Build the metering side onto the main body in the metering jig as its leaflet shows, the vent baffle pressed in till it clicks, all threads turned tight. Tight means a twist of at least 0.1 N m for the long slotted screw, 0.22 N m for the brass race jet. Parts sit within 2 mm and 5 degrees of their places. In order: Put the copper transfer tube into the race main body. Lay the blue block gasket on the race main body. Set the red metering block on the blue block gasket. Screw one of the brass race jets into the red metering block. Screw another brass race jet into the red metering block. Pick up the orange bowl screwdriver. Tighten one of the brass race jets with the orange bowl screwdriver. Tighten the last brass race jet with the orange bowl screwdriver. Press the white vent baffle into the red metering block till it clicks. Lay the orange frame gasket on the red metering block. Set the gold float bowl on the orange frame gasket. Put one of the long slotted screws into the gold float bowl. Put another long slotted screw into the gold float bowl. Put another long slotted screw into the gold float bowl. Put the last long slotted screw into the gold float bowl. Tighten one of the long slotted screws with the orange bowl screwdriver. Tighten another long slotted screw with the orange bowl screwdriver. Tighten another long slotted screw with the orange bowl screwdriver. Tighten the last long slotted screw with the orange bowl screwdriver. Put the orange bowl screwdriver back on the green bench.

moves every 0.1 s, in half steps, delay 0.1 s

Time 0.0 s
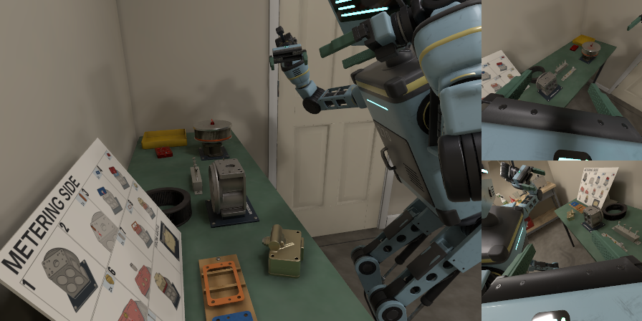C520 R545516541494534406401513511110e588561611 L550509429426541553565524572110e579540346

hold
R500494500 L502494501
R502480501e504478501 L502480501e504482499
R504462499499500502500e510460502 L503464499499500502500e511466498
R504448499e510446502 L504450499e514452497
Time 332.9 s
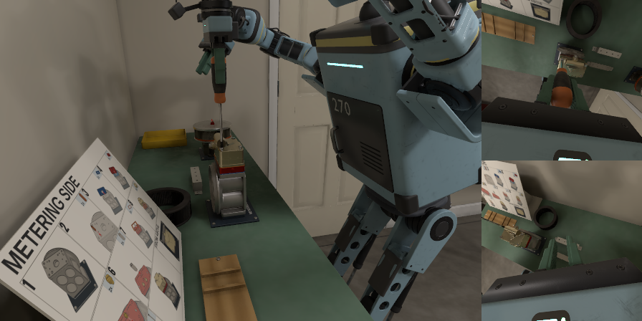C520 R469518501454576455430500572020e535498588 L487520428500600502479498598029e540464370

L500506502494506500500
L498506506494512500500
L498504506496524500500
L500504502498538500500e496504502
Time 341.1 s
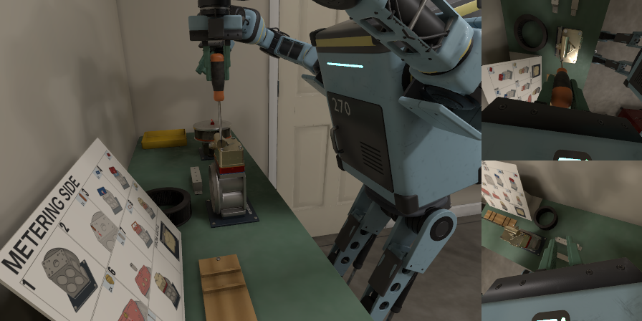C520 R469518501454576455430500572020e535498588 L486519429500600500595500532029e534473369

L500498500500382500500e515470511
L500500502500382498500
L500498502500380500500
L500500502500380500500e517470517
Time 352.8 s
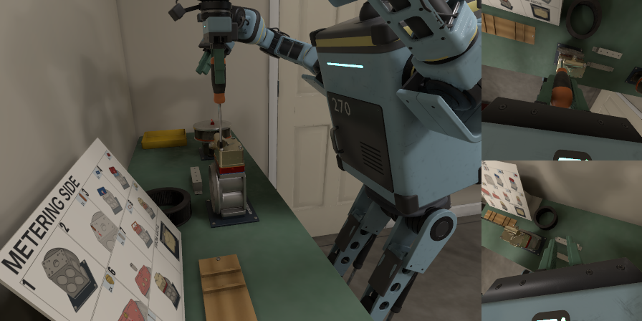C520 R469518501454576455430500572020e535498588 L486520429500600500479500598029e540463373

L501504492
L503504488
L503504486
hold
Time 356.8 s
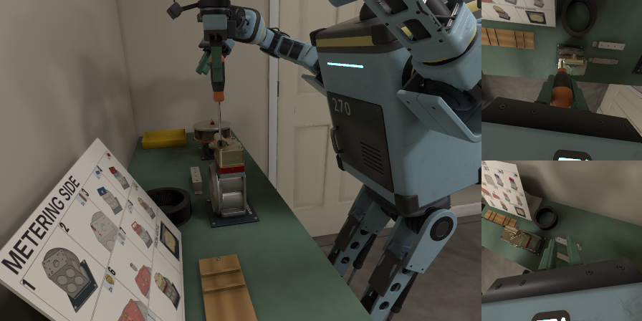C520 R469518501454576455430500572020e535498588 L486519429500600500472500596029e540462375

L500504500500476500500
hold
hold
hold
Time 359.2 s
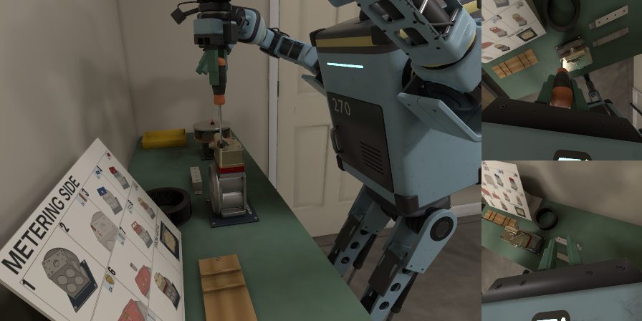C520 R469518501454576455430500572020e535498588 L486521429500600499559500581029e536469370

L500504500502614500500e485528489
L500504502500612500500
L500504502500612500500
L500504502500614500500e488524493
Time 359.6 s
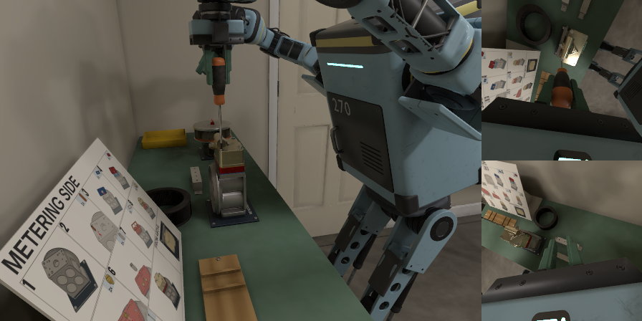C520 R469518501454576455430500572020e535498588 L486521429500600499600500510029e533475368

L500504500502614498500
L500504500502612498500
L500504500500612498500
L500504500500614500500e490518499
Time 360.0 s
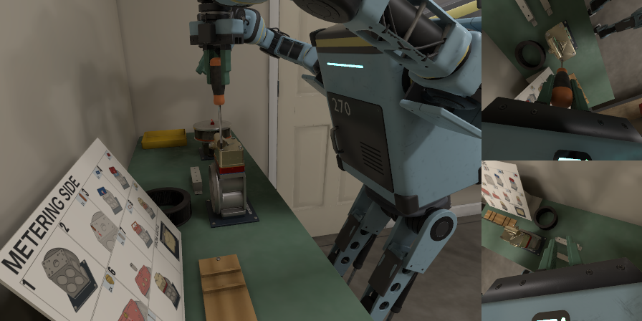C520 R469518501454576455430500572020e535498588 L486521429500600500574500432029e530480367

L500504500500614500500
L500502500500604500500
L500496500
L500488500500498498500
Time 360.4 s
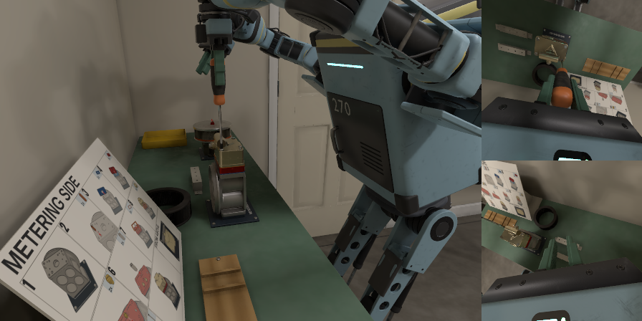C520 R469518501454577455430500572020e535498588 L486521429500600500516500401029e529483367

L500486500500442498500
L500494500500402500500e510480501
L500500502500386500500
L498500500502382500500e510474503
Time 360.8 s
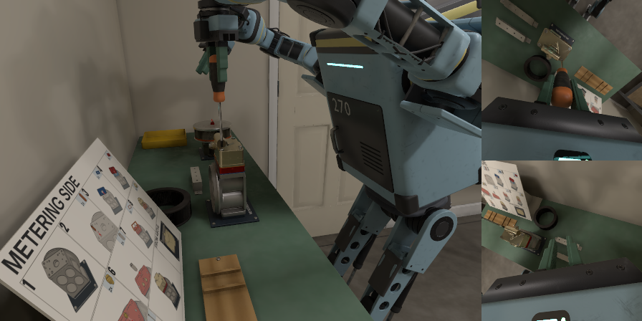C520 R469518501454576455430500572020e535498588 L486519429501600500571499429029e530479368

L498500500502382500500
L500498500500380500500
L502500500500380498500e511474509
L500498502500382500500
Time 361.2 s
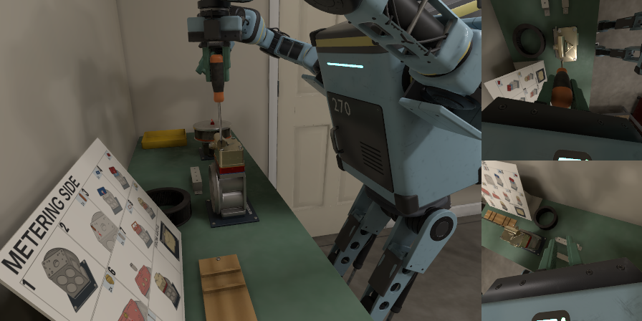C520 R469518501454576455430500572020e535498588 L486519429501600500599499511029e533474369

L500498502500382500500
L502498502500382500500
L502500500500380500500e515470513
L500500500500380500500
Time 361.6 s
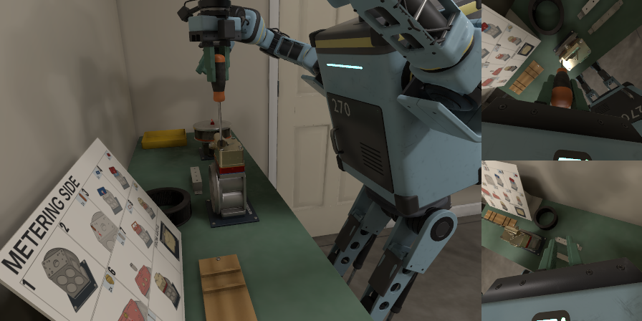C520 R469518501454577455430500572020e535498588 L486519429500600500554500584029e536468371

L500498502500382500500
L500502502500390498500e517472517
L500500502500430500500
L500502500
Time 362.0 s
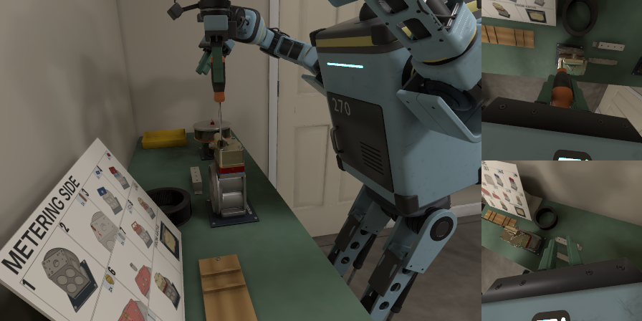C520 R469518501454576455430500572020e535498588 L486519430500600500482500598029e540463374

L500504498500496500500
hold
L500500500
hold
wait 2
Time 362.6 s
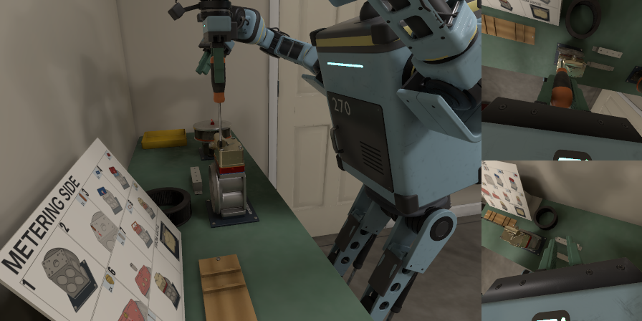C520 R469518501454576455430500572020e535498588 L486520430500600500481500598029e539463374

L502502498
L502504498500498500500
L502506498
L500504498
L500504494
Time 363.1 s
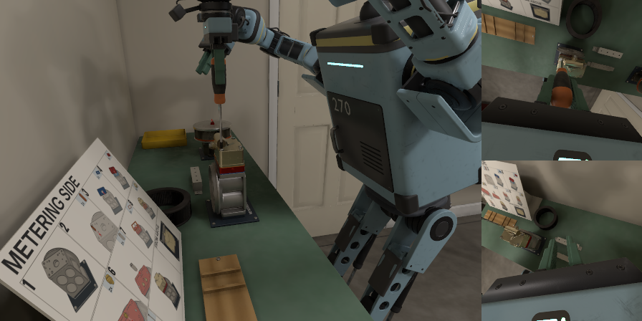C520 R469518501454576455430500572020e535498588 L486520429500600500480500598029e540463373

L501504492
L503504488
L503504486
hold
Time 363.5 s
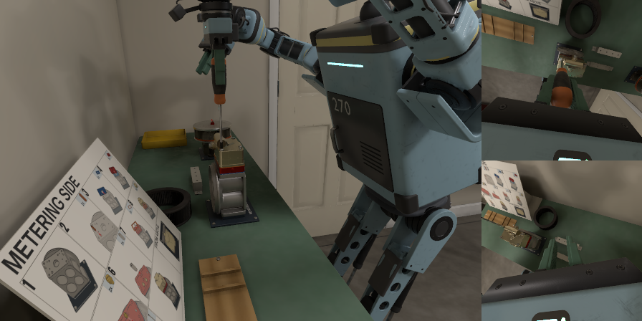C520 R469518501454576455430500572020e535498588 L487520428500600501480499598029e540463371

L500504496
L500506502496506498500
L499508508496514498500
L500506506496524500500
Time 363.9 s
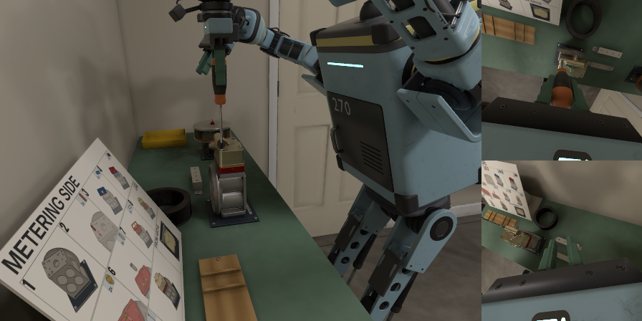C520 R469518501454576455430500572020e535498588 L487521428500600501483499599029e540463372

L500506504498530500500
L500506500500520500500
L498506500502508500500
hold
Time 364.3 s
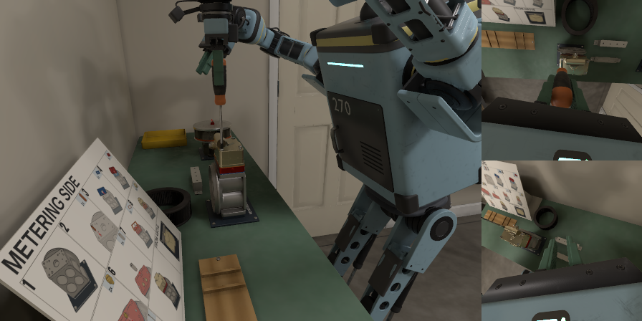C520 R469518501454576455430500572020e535498588 L487521429500600500498500600029e539465372

hold
L500506502500548500500
L500506502500596500500
L498506500502614500500e485528485
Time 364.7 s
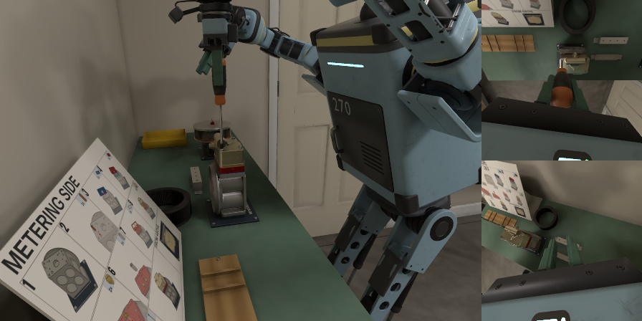C520 R469518501454576455430500572020e535498588 L487521429500600499523501597029e537467371

L498506500502616500500
L500506502502616500500
L500506502502616500500
L498506502502616500500e487526491
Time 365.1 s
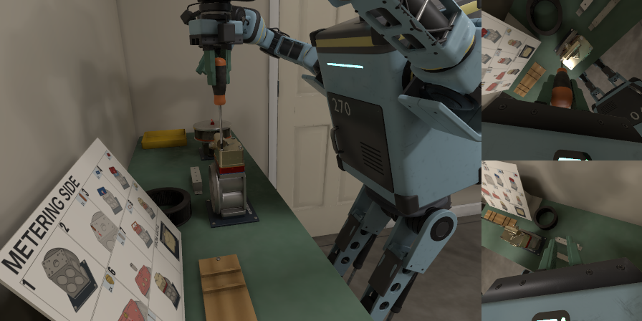C520 R469518501454576455430500572020e535498588 L486521429500600499588501547029e534473368

L498506502502612498500
L500506502502586498500
L500506502502558500500
L500506502502544500500
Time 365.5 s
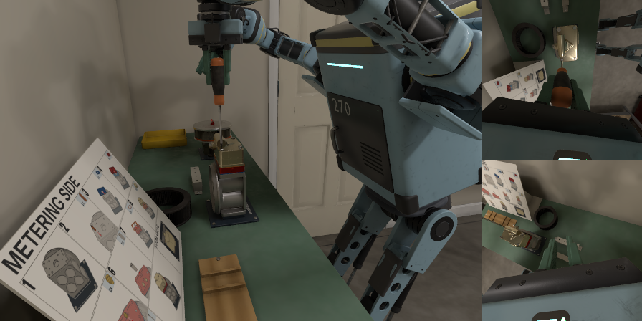C520 R469518501454576455430500572020e535498588 L486521429500600499597500478029e532477368

L500504502502542498500
L500504502502542498500
L502504502502542498500
L502504502502542500500
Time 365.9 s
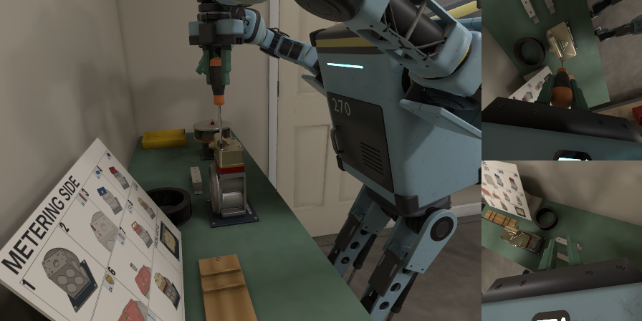C520 R469518501454576455430500572020e535498588 L486521429500600500586500449029e531479367

L502504502500542498500
L500504502500542498500e498506500
L500504502500542498500
L502504502502542498500
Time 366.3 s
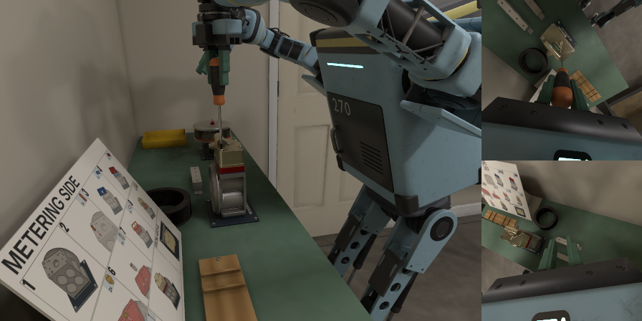C520 R469518501454576455430500572020e535497588 L486521429500600499567500425029e530480367

L502504502502542498500
L502504502502532498500
L502504502500520498500
R500500500 L500500500500496500500
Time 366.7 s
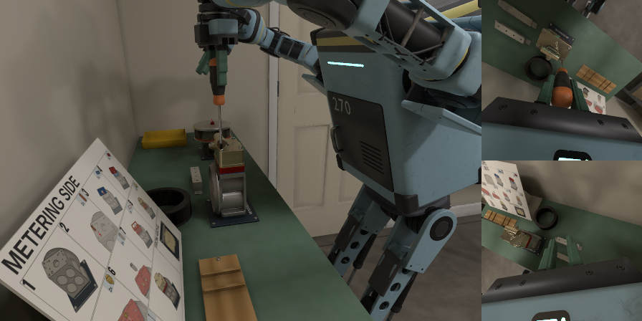C520 R469518501454577455430500572020e535498588 L486521429499600500546500411029e530481367

hold
hold
hold
hold
L500500500500490500500
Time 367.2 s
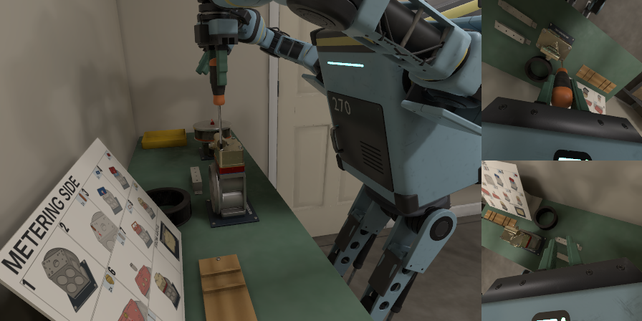C520 R469518501454576455430500572020e535498588 L486521429499600500549500413029e530481367

L500496500500482500500
L500486500500486500500
L500476500500488500500
L504478502500460500500
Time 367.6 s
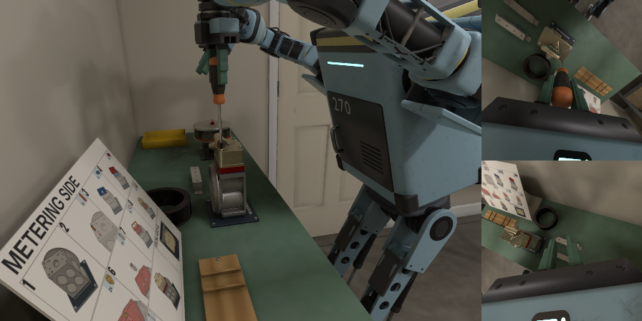C520 R469518501454576455430500572020e535498588 L486519429500600500557500418029e530480368

L510486503500424500500
L512492503502406500500e512474501
L510492503502404500500e514474499
Re502496500 L510492503502404500500e516472503
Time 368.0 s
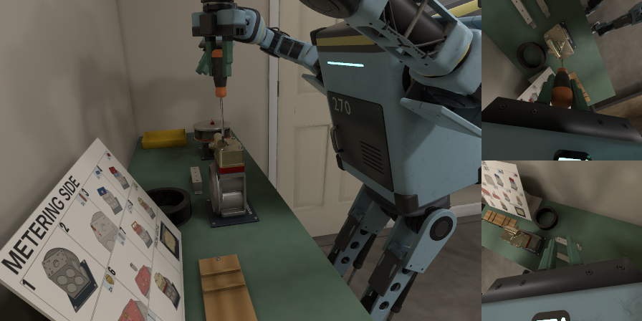C520 R469518501454576455430500572020e536497588 L488516429499600500592500461029e533475368

L510492503502404500500
L512494503500404500500
L512488505500404500500
L512492503502404500500e518470507
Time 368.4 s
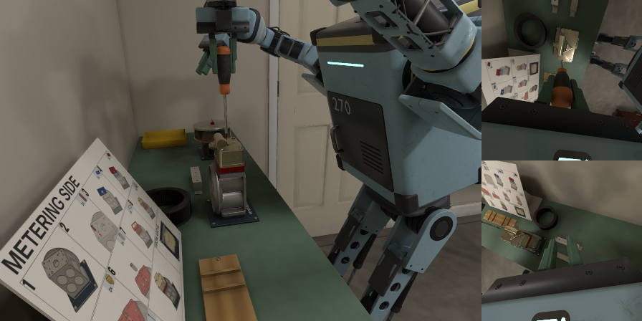C520 R469518501454576455430500572020e536497588 L490514430499600499595501532029e536469369

L510492503502404500500e519468509
L510492503500404500500e522470508
L510492503500404500500e521470510
L512490503502404500500e521470510
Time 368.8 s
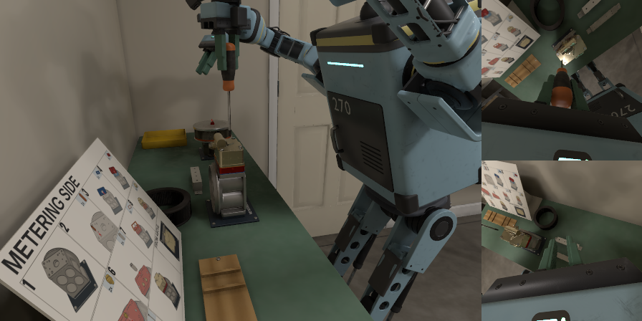C520 R469518501454576455430500572020e536497588 L492513431499600499550501587029e541462370

L512492505502404500500e523470512
L510492503500404500500
L510492503500402500500
L510492503502402500500e516482507
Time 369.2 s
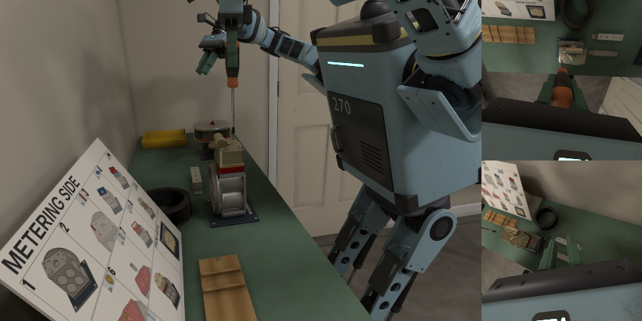C520 R469518501454577455430500572020e536497588 L495511431499600499479500598029e546456373

L512494503502406500500e510490503
L510502501500418500500e502500496
L508512501500434498500e500500498
L504522502502460498500e500500498
